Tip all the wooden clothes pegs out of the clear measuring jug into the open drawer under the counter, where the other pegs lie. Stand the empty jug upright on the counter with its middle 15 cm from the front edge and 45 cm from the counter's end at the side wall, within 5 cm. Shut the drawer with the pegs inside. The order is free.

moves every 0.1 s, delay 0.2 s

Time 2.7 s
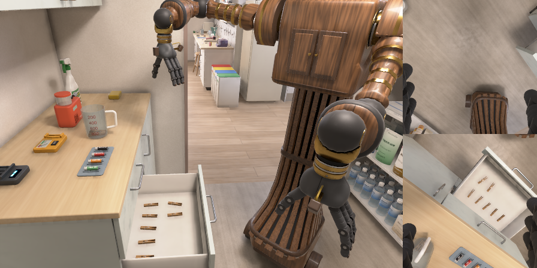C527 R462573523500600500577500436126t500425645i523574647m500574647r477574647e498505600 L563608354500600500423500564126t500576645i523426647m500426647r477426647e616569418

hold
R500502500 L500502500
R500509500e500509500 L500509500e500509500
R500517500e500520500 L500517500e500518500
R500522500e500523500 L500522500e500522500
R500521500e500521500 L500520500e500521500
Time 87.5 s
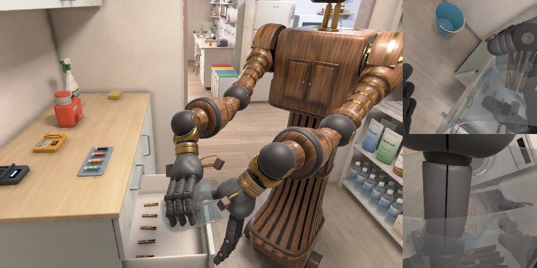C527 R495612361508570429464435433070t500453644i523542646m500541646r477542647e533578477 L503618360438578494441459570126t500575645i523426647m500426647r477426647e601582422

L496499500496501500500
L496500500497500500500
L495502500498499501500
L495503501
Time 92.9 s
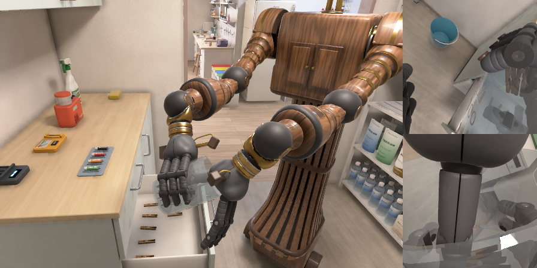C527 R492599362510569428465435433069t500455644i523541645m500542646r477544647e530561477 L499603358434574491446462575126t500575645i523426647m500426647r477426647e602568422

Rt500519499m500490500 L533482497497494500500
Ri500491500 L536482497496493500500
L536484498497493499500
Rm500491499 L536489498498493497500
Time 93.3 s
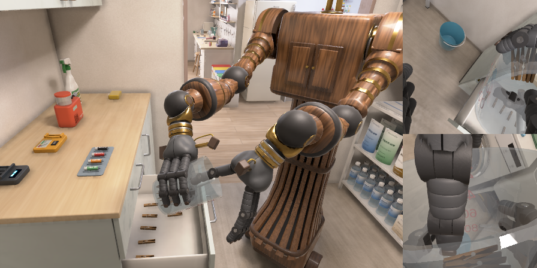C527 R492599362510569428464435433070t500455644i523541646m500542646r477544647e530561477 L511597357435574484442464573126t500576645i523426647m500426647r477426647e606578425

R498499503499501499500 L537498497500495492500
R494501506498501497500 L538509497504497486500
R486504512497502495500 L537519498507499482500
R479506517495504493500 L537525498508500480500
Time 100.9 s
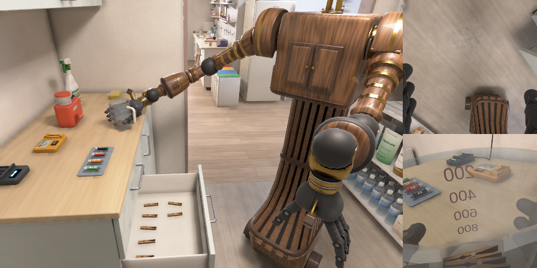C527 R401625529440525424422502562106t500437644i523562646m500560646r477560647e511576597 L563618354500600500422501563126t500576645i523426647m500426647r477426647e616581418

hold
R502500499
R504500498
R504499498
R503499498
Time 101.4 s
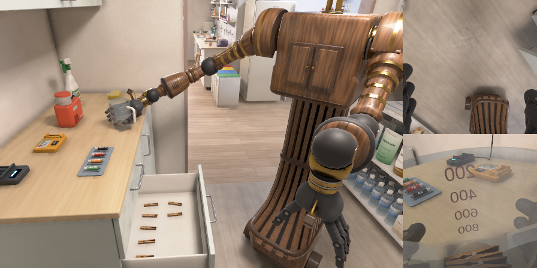C527 R402625529440525424422502562106t500437645i523561646m500560646r477560647e512576598 L563618354500600500422501563126t500576645i523426647m500426647r477426647e616581418

hold
R501500499
R501500499
hold
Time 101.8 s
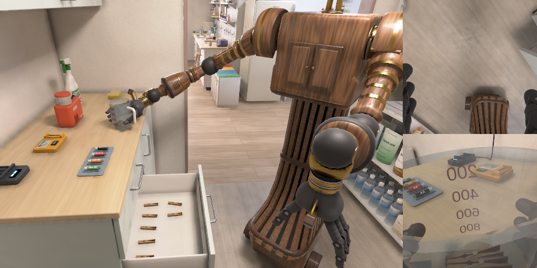C527 R403625528440525424422502562106t500437645i523561646m500560646r477560647e512576598 L563618354500600500422501563126t500576645i523426647m500426647r477426647e616581418

R501499499
hold
R501499500
hold
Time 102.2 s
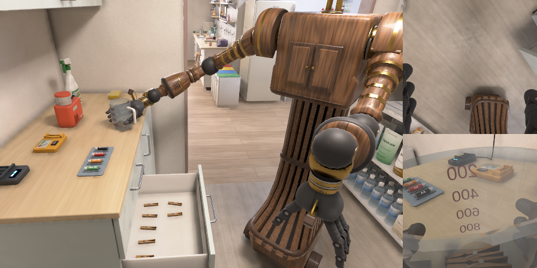C527 R403625528440525424422502562106t500437645i523561646m500560646r477560647e512576599 L563618354500600500422501563126t500576645i523426647m500426647r477426647e616581418

R501500500
R501500499
hold
R501499500i500499501
R501499500
R501500500
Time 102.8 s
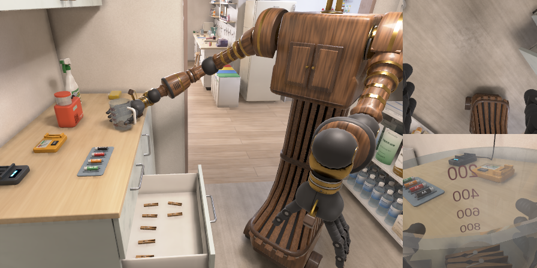C527 R404625528440525424422502562106t500437645i523561646m500560646r477560647e512576599 L563618354500600500422501563126t500576645i523426647m500426647r477426647e616581418

R501500499i500499500
hold
R501499500
R501499500
R501499499
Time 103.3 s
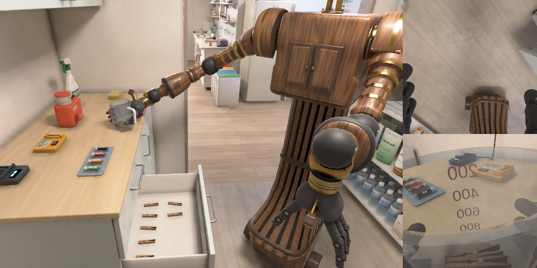C527 R404625527440525424422502562106t500437645i523560647m500560646r477560647e512576599 L563618354500600500422501563126t500576645i523426647m500426647r477426647e616581418

R501500499i500501500
hold
R501499500
R501499499
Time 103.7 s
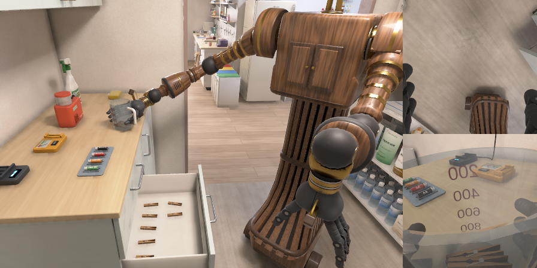C527 R404625527440525424422502562106t500437645i523560647m500560646r477560647e512576599 L563618354500600500422501563126t500576645i523426647m500426647r477426647e616581418

Ri500500499
hold
hold
R500498502
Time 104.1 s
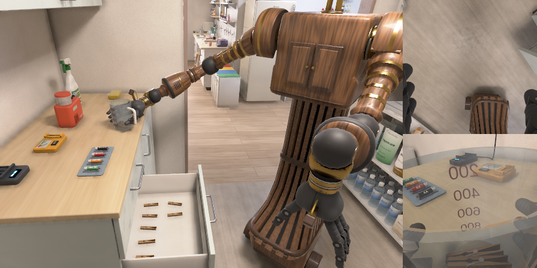C527 R404625527440525424422502562106t500437645i523561646m500560646r477560647e513576599 L563618354500600500422501563126t500576645i523426647m500426647r477426647e616581418

R499497504
R498497505
R497497505
R498496504i500500501
R498496503
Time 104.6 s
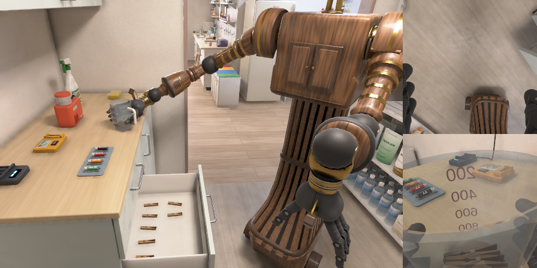C527 R404624528440525424422501562106t500437645i523561646m500560646r477560647e512575600 L563618354500600500422501563126t500576645i523426647m500426647r477426647e616581418

R499498502
R500499502
Rt500501501
hold
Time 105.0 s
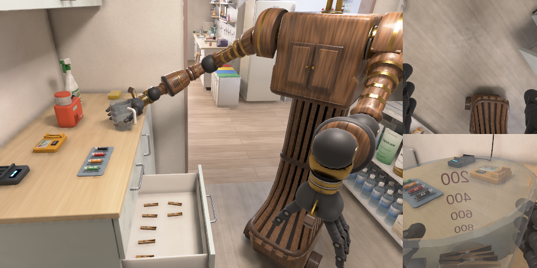C527 R403623529440525424422502562106t500437645i523561647m500560646r477560647e512573600 L563618354500600500422501563126t500576645i523426647m500426647r477426647e616581418

R499500500
hold
R500499501t500501500
R500499501
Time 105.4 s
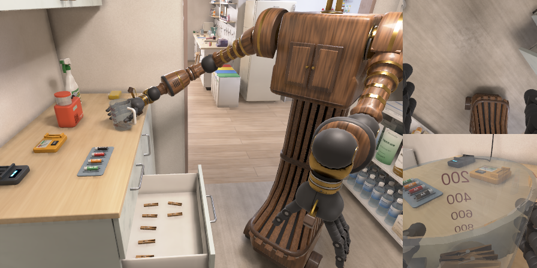C527 R403623530440525424422501562106t500437645i523561647m500560646r477560647e512573600 L563618354500600500422501563126t500576645i523426647m500426647r477426647e616581418

hold
hold
R499500501
hold
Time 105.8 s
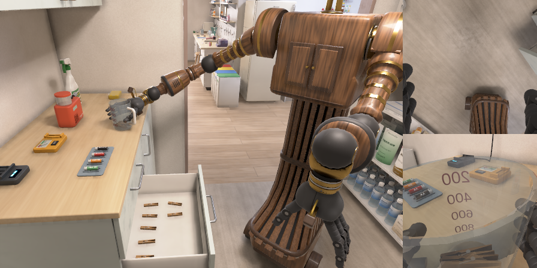C527 R403623530440525424422501562105t500438645i523561647m500560646r477560647e512573600 L563618354500600500422501563126t500576645i523426647m500426647r477426647e616581418

hold
hold
R500499501
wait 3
R499499500
hold
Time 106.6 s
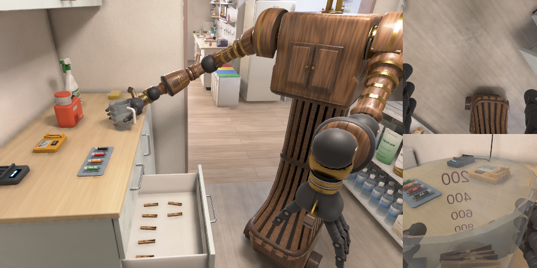C527 R402623530440525424422501562105t500438645i523561647m500560646r477560647e511573600 L563618354500600500422501563126t500576645i523426647m500426647r477426647e616581418

R500500501
R500500501t500500499
hold
hold
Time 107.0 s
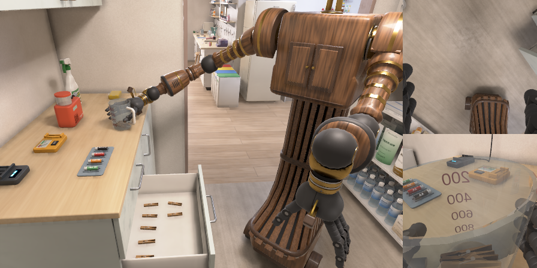C527 R402623530440525424422501562105t500438645i523561647m500560646r477560647e511574600 L563618354500600500422501563126t500576645i523426647m500426647r477426647e616581418

R500500501
hold
Rt500500501
R499499501
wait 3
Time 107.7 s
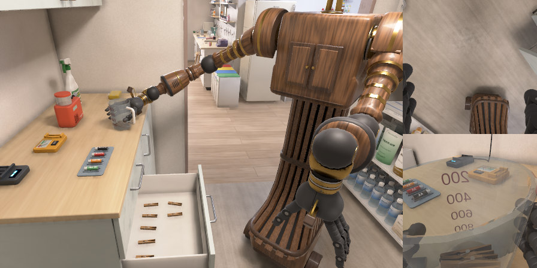C527 R401623531440525424422501562105t500437645i523561647m500560646r477560647e511574599 L563618354500600500422501563126t500576645i523426647m500426647r477426647e616581418

hold
hold
R499500501
hold
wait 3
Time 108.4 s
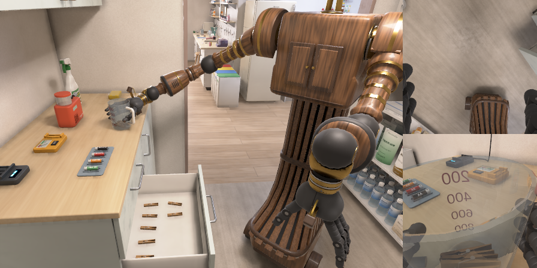C527 R401623531440525424422502562105t500437645i523561647m500560646r477560647e511574599 L563618354500600500422501563126t500576645i523426647m500426647r477426647e616581418

hold
R499499501t500501500
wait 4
R500500501
hold
hold
R499499500
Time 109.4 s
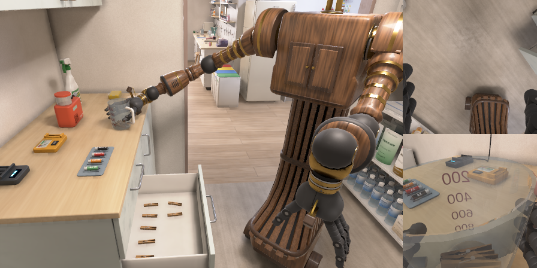C527 R401623531440525424422501562105t500438645i523561647m500560646r477560647e511574599 L563618354500600500422501563126t500576645i523426647m500426647r477426647e616581418

hold
Rt500499500
R500500501
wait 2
Ri500497500m500495500r500496500
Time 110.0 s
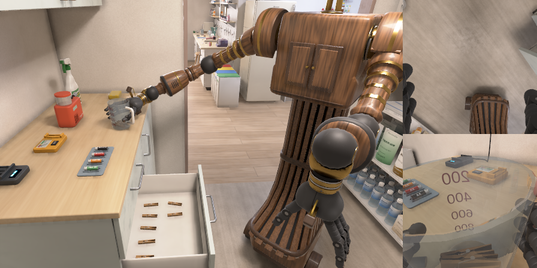C527 R400623532440525424422501562106t500437645i523561647m500560646r477560647e511574599 L563618354500600500422501563126t500576645i523426647m500426647r477426647e616581418

Ri500496500m500494500
Rr500496500
Ri500496500m500494500r500496500
Rt500501500i500496500m500494500r500495500
Ri500496500m500494500
Rt500501500i500496500m500494500r500495500
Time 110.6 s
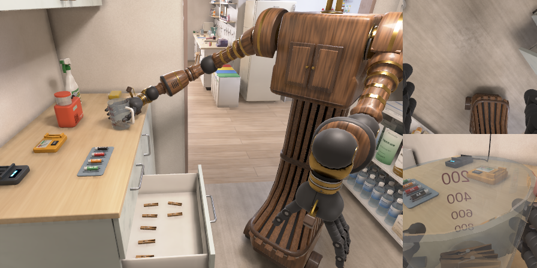C527 R400623532440525424422502562099t500437645i523556647m500553646r477555647e511574599 L563618354500600500422501563126t500576645i523426647m500426647r477426647e616581418

Ri500496500m500494500r500495500
Ri500496500m500494500r500495500
Ri500496500m500494500r500495500
Ri500495500m500495500r500495500
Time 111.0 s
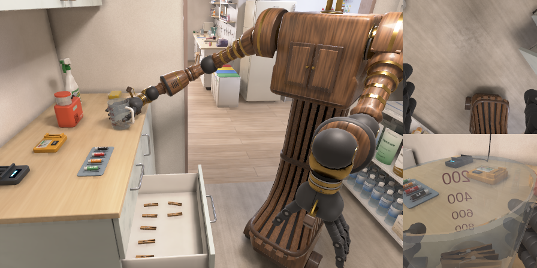C527 R400623532440525424422502562092t500437645i523552647m500546646r477550647e511574599 L563618354500600500422501563126t500576645i523426647m500426647r477426647e616581418

Rm500495500r500495500
Ri500495500m500495500r500495500
Ri500495500m500500501r500495500
Ri500495500r500495500
Ri500495500r500501500
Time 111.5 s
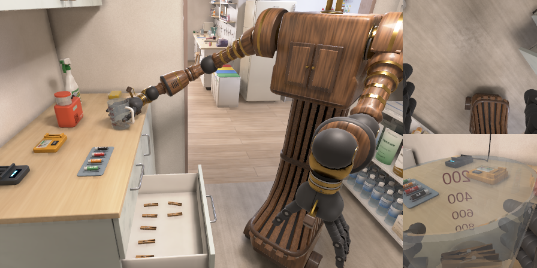C527 R400623532440525424422501562087t500437645i523546647m500541646r477544647e511574599 L563618354500600500422501563126t500576645i523426647m500426647r477426647e616581418

Ri500495500r500501500
Ri500495500m500500499
Ri500495500
Rt500507501i500499500
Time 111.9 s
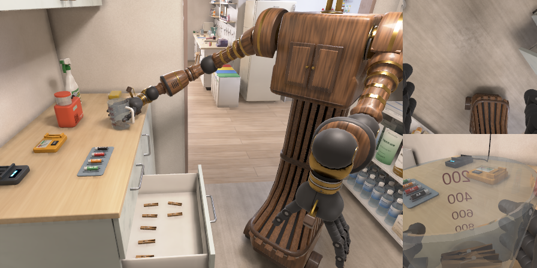C527 R400623532440525424422501562088t500437645i523540647m500542647r477544647e511574599 L563618354500600500422501563126t500576645i523426647m500426647r477426647e616581418

Rt500518501i500497500m500496500r500496500
Rt500526500i500493499m500492500r500492500
Rt500528499i500488498m500488499r500488499
Rt500522499i500485498m500486499r500486499
hold
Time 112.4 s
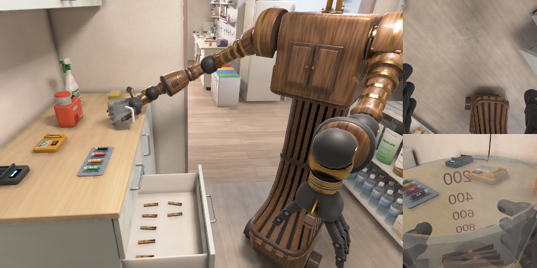C527 R400623532440525424422501562079t500446645i523541647m500543647r477545647e511574599 L563618354500600500422501563126t500576645i523426647m500426647r477426647e616581418

hold
R500497500
R501493500
R503489499500499500500
R507487498499497501500
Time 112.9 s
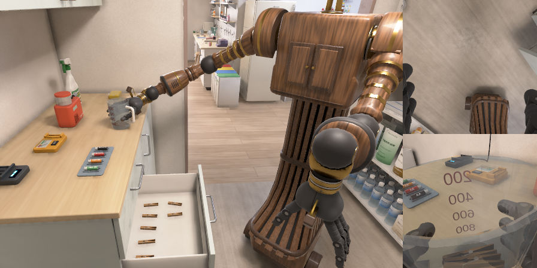C527 R400622532440525424422501562076t500449644i523541647m500543647r477545647e511573599 L563618354500600500422501563126t500576645i523426647m500426647r477426647e616581418

R514486497498495503500
R521487495497493504500
R530489493496491505500
R537492491495489507500
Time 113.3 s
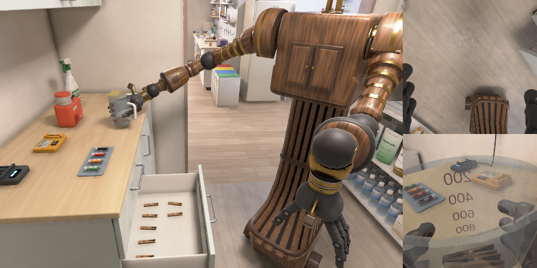C527 R405617530444522420418500558076t500449644i523541647m500543647r477545647e511567605 L563618354500600500422501563126t500576645i523426647m500426647r477426647e616581418

R543496490493486508500
R548498488492485508500
R549500487492485507500
R548501487492485507500
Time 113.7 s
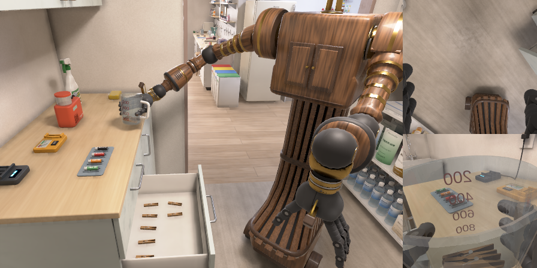C527 R420614527455511411411496545076t500449644i523541647m500543647r477545647e512563609 L563618354500600500422501563126t500576645i523426647m500426647r477426647e616581418

R545506486493487508500
R540511484496490509500
R533518481500494511500
R525525478503498513500
